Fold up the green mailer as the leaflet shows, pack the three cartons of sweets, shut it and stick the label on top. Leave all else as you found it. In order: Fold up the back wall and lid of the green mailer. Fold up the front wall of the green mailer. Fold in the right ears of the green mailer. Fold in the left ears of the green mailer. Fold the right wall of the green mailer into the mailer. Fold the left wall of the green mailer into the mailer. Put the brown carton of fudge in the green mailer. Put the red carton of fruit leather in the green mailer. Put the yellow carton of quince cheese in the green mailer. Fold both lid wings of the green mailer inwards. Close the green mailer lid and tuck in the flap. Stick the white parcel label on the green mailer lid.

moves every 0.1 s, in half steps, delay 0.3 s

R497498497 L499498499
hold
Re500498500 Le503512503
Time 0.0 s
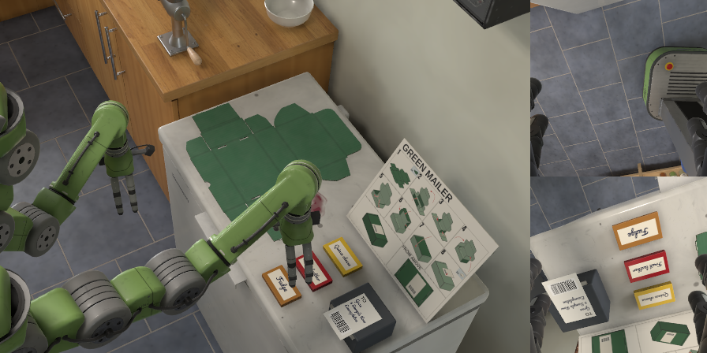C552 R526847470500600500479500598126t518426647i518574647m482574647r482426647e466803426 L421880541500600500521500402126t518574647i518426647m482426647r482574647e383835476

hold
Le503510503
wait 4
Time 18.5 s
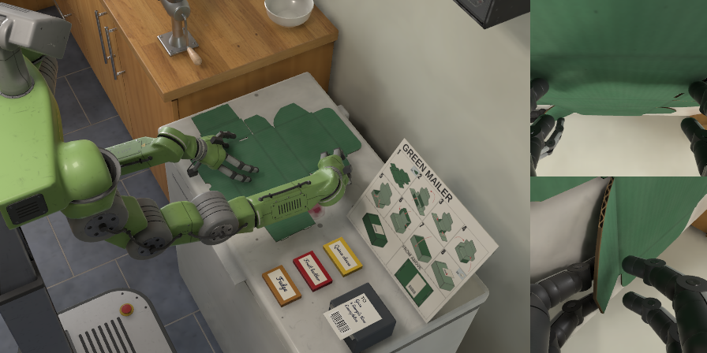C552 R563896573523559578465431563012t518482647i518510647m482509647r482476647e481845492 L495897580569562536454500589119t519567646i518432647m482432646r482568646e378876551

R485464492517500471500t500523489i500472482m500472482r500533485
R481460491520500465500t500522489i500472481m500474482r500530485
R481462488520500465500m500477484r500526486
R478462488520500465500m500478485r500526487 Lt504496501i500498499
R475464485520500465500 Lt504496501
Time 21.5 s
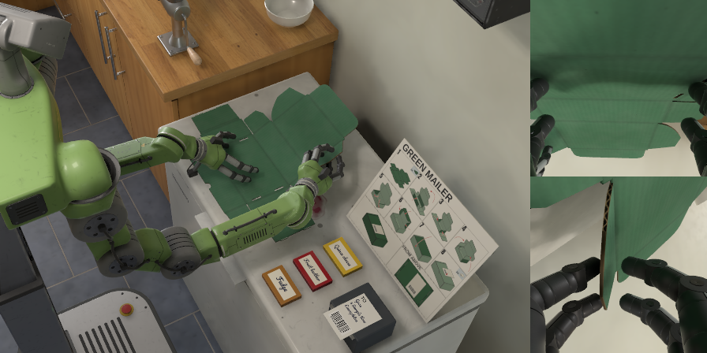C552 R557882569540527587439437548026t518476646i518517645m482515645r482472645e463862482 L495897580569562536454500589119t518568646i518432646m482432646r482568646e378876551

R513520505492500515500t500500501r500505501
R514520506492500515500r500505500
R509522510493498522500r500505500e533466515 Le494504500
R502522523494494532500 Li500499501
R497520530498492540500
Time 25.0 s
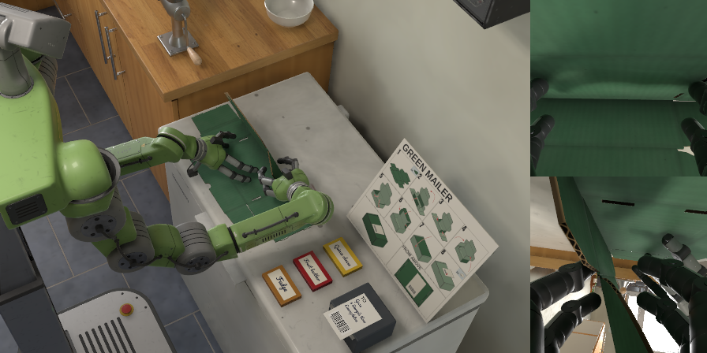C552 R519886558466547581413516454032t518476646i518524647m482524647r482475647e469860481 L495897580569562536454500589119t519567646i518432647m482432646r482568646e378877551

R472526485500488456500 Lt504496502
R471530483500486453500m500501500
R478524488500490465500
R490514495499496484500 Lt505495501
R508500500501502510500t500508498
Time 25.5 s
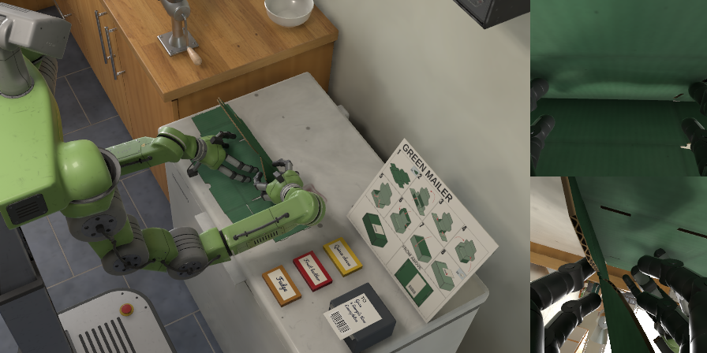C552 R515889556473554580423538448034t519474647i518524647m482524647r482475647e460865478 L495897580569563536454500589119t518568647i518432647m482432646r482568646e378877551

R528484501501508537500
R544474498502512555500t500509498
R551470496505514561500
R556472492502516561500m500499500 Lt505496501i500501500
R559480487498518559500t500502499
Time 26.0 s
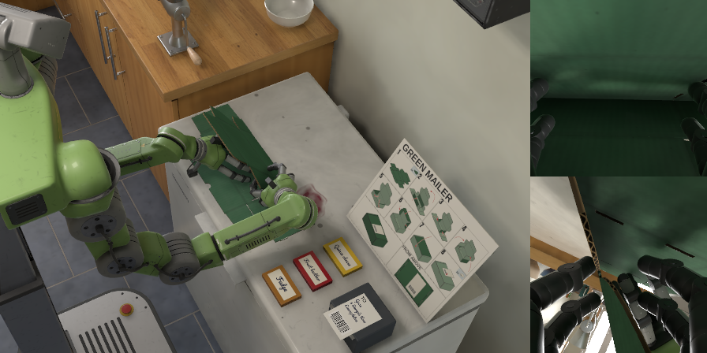C552 R516890554472553580424539448033t519475647i518524647m482525647r482475647e462865478 L495897580569562536454500589119t518567647i518432647m482432646r482568646e378877551

R563490474491520558500t500500499
R567504463481522553500t500499500
R548510455472528537500t500499500
R513508452465534518500t500498501
R478506452460536501500t500497501 Lt506495501
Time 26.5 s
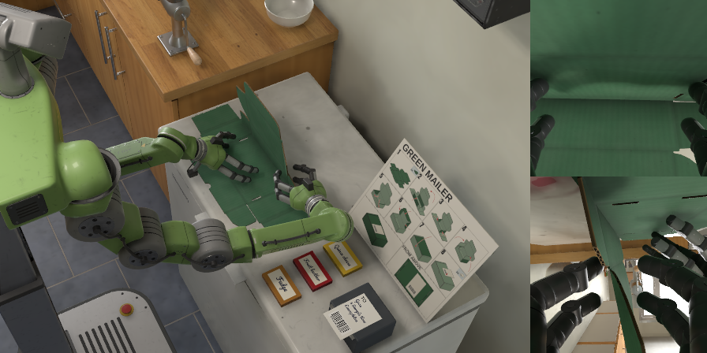C552 R532883550460533585408485463029t519480645i518524647m482524647r482475647e485849478 L495897579569563536454500589119t518568647i518432646m482432646r482568646e378877551

R454502456457536488500t500497501 Li500500501
R439500461456534478500
R430500469456528473500
R424500480455520468500t500499500
R421500488455512463500 Lt505495500
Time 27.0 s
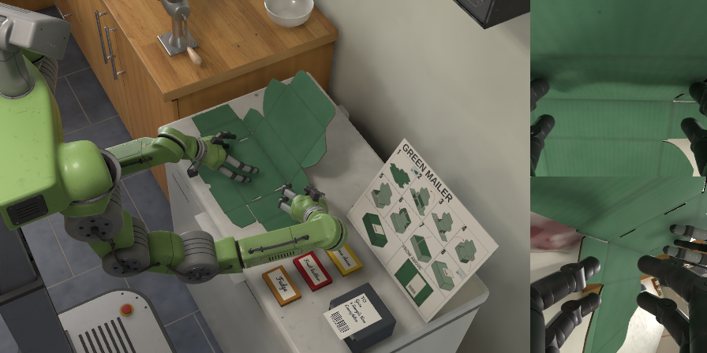C552 R532886537482556581404471499032t519477646i518524647m482524647r482475647e468858473 L495897579569563536454500589119t518568647i518433646m482432646r482568646e378877551

R419502498456506459500 L496528501
R418502505458498457500 L496508498
R416502509456494456500 L500492497495496510500t505495501
R415502511456492456500 L510484502488496519500
R415502511459492456500 L517482509482498530500t502498501
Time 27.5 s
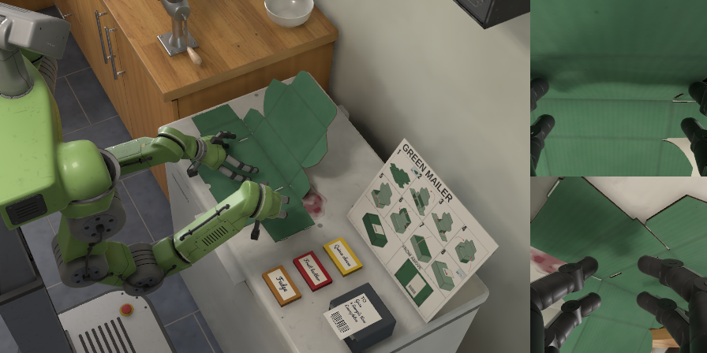C552 R512886531519584551403508523033t519475647i518524647m482524647r482475647e437867470 L495897580569563536454500589119t519567646i518432647m482432646r482568646e378877551

R416504509459492456500 L521490514479500539500t498502500
R422510515462492459500 L523500517477500543500t496504499
R432522527469494466500 L526502519476500544500t495504499
R450532535478496476500 L525502521476500544500i500500499
R472536537488498490500 L525504521476500544500
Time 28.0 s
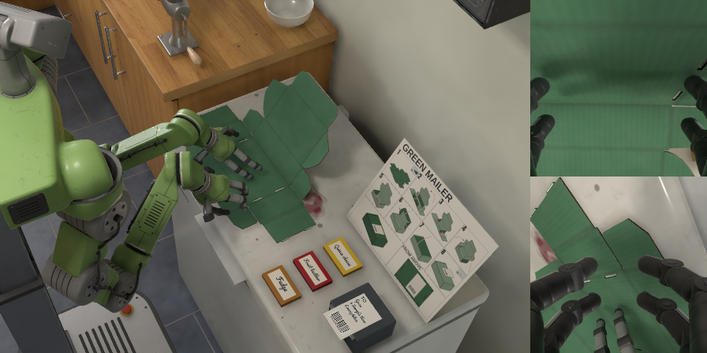C552 R488887533556581517418557502033t519475647i518524647m482524647r482475647e423870459 L498895581550583526453500588115t523564647i518433647m482432646r482568646e400872555

R487530531 L523506519478500544500
R495516515 L522508518480500540500
R497504503 L517516512485500533500
L507526505494500520500
L500532500501500507500
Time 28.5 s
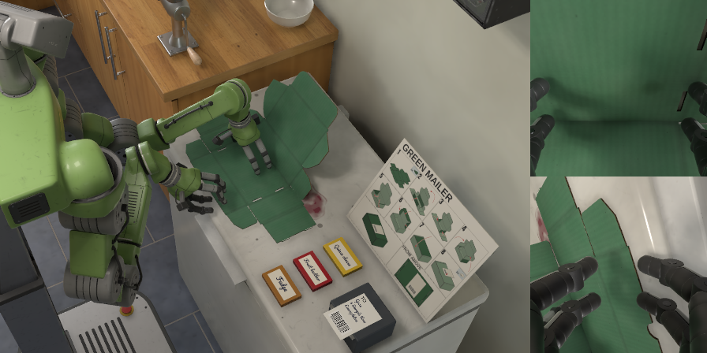C552 R480894541568573507427568492033t519475647i518524647m482524647r482475647e425871464 L505898586512599507452500588118t519567646i518433646m482432646r482568646e428856564

L496538498504500504500
L493546498i500501501m500502501
L493546498505498506500i500502502
Lt500501501m500503502
Li500503503
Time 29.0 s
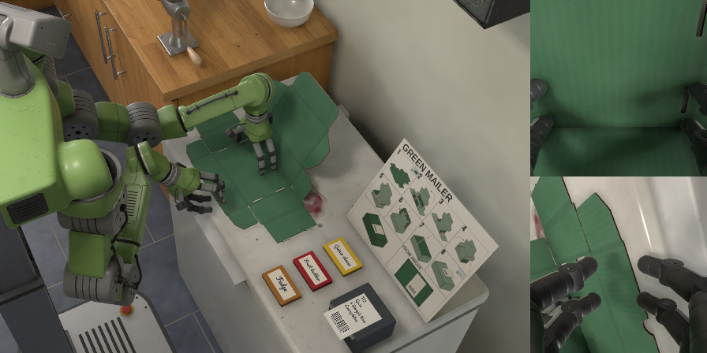C552 R479894541567573507427568492033t519475647i518524647m482524647r482475647e425871464 L506901588500600501453499588120t519567646i518431645m482430645r482568646e434851567

Lm500504502r500499501
Li500504503
L492548497507498505500t499501500i500504502
R508502503 Lm500504502
R510502505
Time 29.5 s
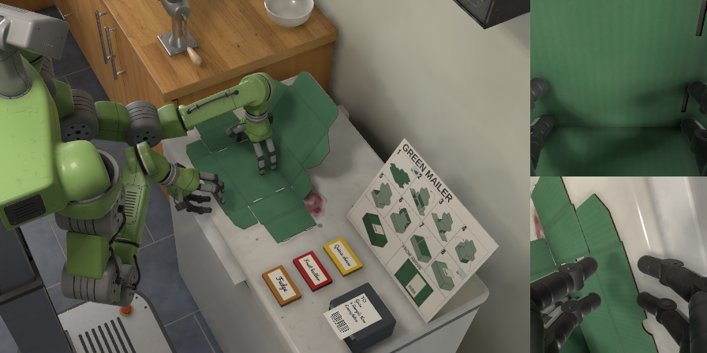C552 R479894541567573508427568492033t519475647i518524647m482524647r482475647e425871464 L507900588500600501453500588120t519567647i518431646m482431646r482568647e435851567

Lm500504501r500499500
Li500504502
Lm500505501
hold
R510508502500498500500 Li500504502
R514518501
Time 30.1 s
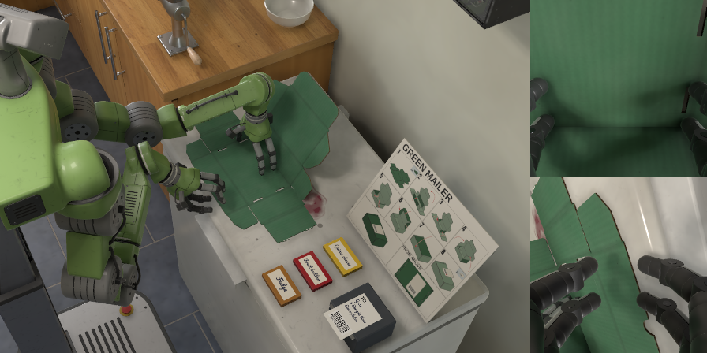C552 R479894541567573508427568492033t519475647i518524647m482524647r482475647e425871464 L507900588500600500453500588120t519568647i518432646m482432647r482568646e434851567

R518522499500498500500
R520522501500498500500 Lt499500500i500505502r500498500
R520516504 Lm500505501
R522510509i500501500m500501500
R525508512 Lr500498501
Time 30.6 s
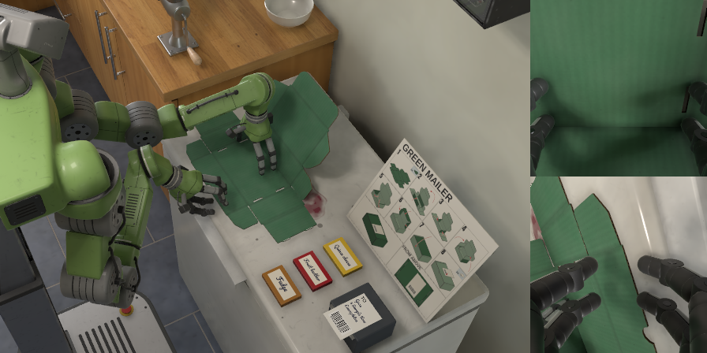C552 R481897540568573509427568491033t519475647i518524647m482524647r482475647e425871463 L507900587500600500453500588120t519568647i518432647m482432647r482568646e434851567

R528510515m500502501 Lm500505502
R526512517 Lt500499501
Rm500498502
R521508514m500496502
R519498512 Lt501498501i500506502
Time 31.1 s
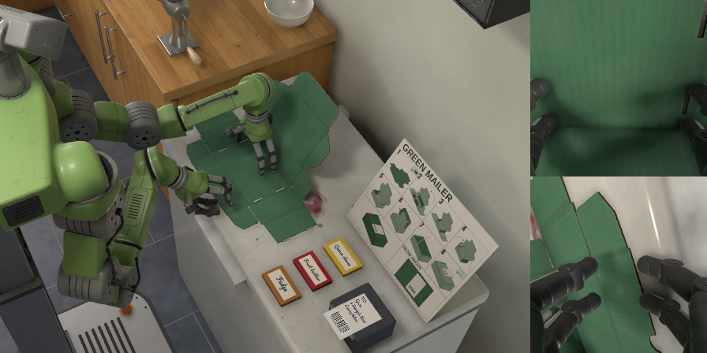C552 R484897541566574509427567490033t519475647i518524646m482528645r482475647e425871465 L507900587501600500452500588121t517569646i518432646m482433647r482568646e434851567

R519490512m500494502 Lt501497501
R519484515m500491501 Lm500505501
R519480515m500486500 Lt501497501i500507502
R518476516m500481498 Lt502497501r500498501
R521474516m500475497 Lt502496501
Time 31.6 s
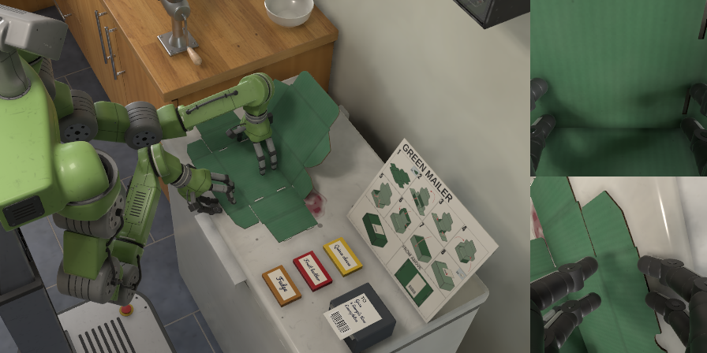C552 R486895542566574509426567489033t519475647i518524646m482535648r482475647e426871466 L507900588501600501452500588122t518569647i518431646m482433647r482568647e434851567

R523472519m500471495
R511482512504498496500m500467493 Li500508503
R487500495503488497500m500482495 Lt501495501m500504502
R475518488501476499500m500504500
R482536489500466500500m500511502 Li500510504m500505502
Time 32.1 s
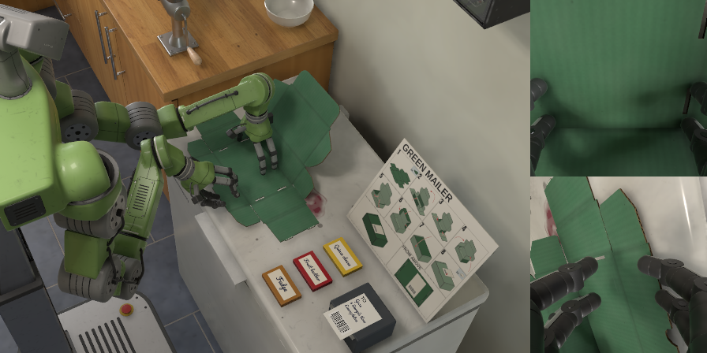C552 R489888544567574509427567489033t519475647i518524646m482523648r482475647e427870469 L507901588501600501452500588122t519569646i518431646m482433646r482568647e434851567

R493544495500460500500 Lt500496501
R503542500500462500500 Li500511504
R512528508500472500500 Lt500495501
R521510516 Li500512503
R525498518m500501500 Lt499495501
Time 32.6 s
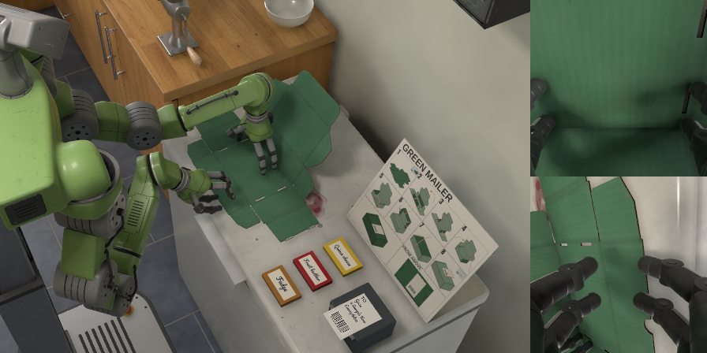C552 R484894542563574525432568471033t519475647i518524646m482522646r482475647e423871457 L507900588501600501452500588122t519568646i518430646m482432646r482568647e434851567

R526492517503500500500m500500501 Lm500505502
R530480521 Li500513504
R533470521i500493500m500493500 Lt500494502
R540462523i500487499m500487499 Lr500497501
R550460527503502497500i500481498m500480498 Lr500497500
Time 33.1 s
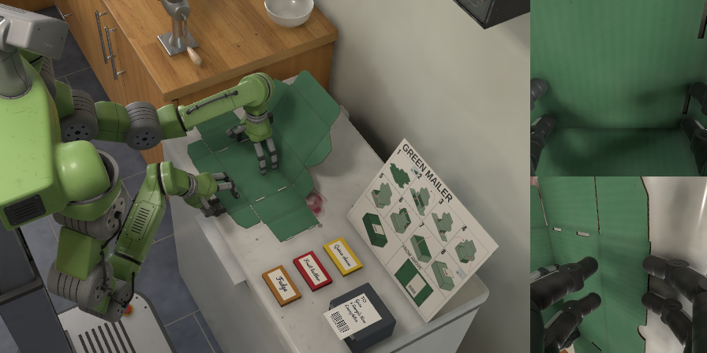C552 R487896544559574533436567463039t519475647i518530647m482531647r482475647e422871456 L507901588502600501452500588122t518568646i518431646m482432647r482568647e434851567

R561466531i500477496m500475497 Li500514503
R571478530504506496500i500488497m500466495 Lr500497500
R575492528506512495500i500500499m500453494 Lt501493502m500505501
R575502531507516493500i500505501m500445492 Li500514504r500498501
R569512534507516493500m500439488 Lt501492502r500499501
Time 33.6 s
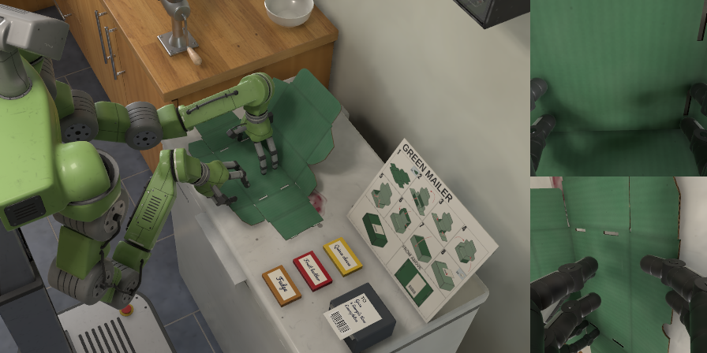C552 R496887548557576532435565461029t519475647i518520646m482557648r482475647e427870468 L507900588502600501451500587122t518569646i518431646m482433647r482567646e434851567

R556528525504514496500m500481495
R532520514m500511504 Lm500504501r500499501
R513510505m500520507 Lt501493502m500504501r500500501
R504504502
Rm500508502 Lm500503501
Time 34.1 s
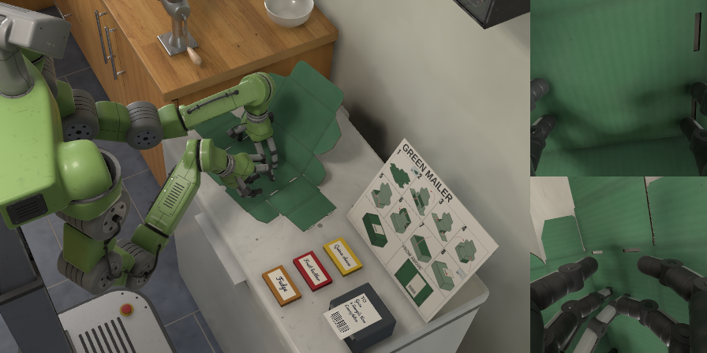C552 R512890554561574528433567469033t519475647i518524646m482506640r482475647e434870477 L507900588501600501451500587120t518568646i518432646m482433647r482566647e434851567

hold
Li500513504
Lr500501500
R500502500
Lm500502501
hold
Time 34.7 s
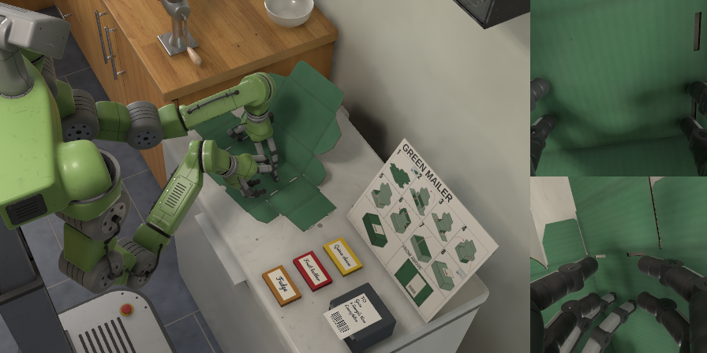C552 R513890554562573529433568470033t519475647i518524646m482524647r482475647e434870476 L508900588501600501451500587119t519567647i518433646m482433647r482567647e434851567

Lt500494501
hold
R497502500500502500500 L485548495507504507500r500502499
R481502491500506500500 L482546492505508506500t499494502m500501501
R462500483499512501500 L478544491505512506500
R450498478499514501500 L474542489505514506500t499495502
R446500477500516500500 L474540489504516504500i500513504r500499500
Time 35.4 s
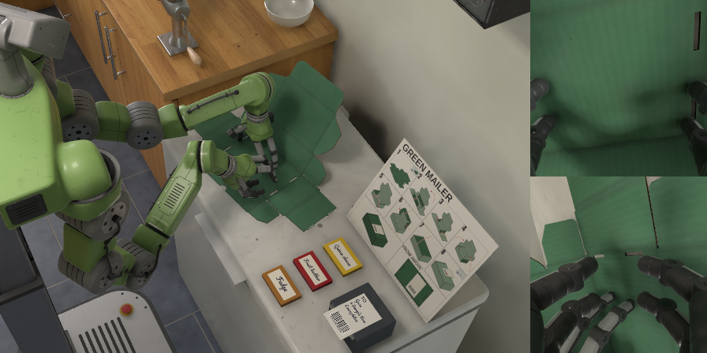C552 R511890553562573527433568471033t519475647i518524646m482524647r482475647e432870475 L507900588501600501452500588119t519567647i518432647m482433647r482568647e434851567

R444500475499516499500 L474538489503516503500
R443498476500516500500 L472536490503514503500m500502500
R444500478499516501500 L473534492503514503500
R446500477499516501500 L473532492501514501500i500514504
R444498478500516500500e492502483 L475530493500514500500t501496501
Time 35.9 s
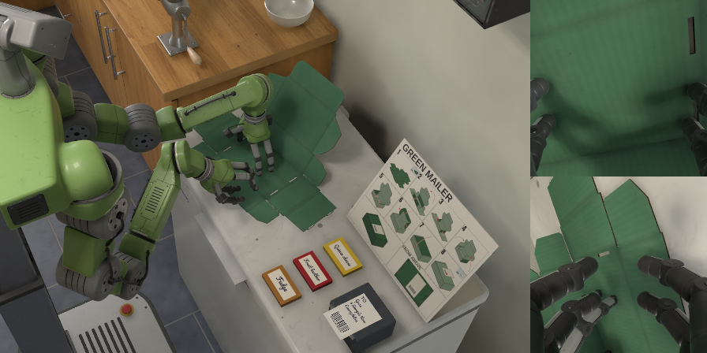C552 R496890546566573518429568481033t519475647i518524646m482524647r482475647e427870468 L505900586501600501461500592119t517567647i518432647m482433647r482567646e432853566

R446500479500514500500e496504487 L478526493500512500500m500499500
R452510487499512501500 L483508496i500513503
R460518498499510501500 L490492501501500501500
R476526509499506501500 L502486509503488500500i500511502
R488526514 L515486513501480499500t500502500i500501500
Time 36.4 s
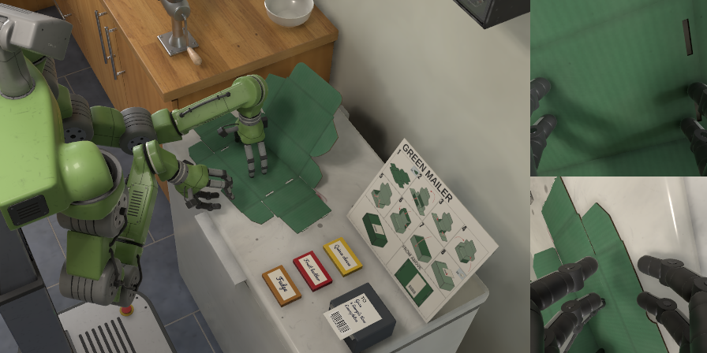C552 R482890540568573510428568490033t519475647i518524646m482524647r482475647e425871463 L502900585501600500470501595115t518566647i518435648m482433647r482567646e429855565

R495514510 L518500513501478501500t500504499i500491498
R497504503500500500500 L514514509503480503500i500489497
L506526503503488500500t500502499i500491497
L501528499503496500500
L496538498506500503500i500498499
